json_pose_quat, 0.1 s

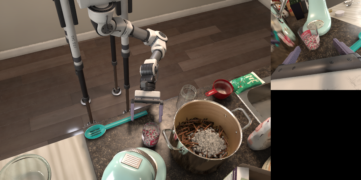R 735 24 65, 84 -39 -38, -42 -91 1, 110. Camera 1193 -233 941, -56 25 -79, 38 93 2
{"arm": {"position": [0.735, 0.024, 0.065], "rotation": [0.123, 0.811, -0.175, 0.545], "gripper": 0.110}}

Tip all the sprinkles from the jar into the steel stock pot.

{"arm": {"position": [0.740, 0.026, 0.064], "rotation": [0.117, 0.809, -0.168, 0.551]}}
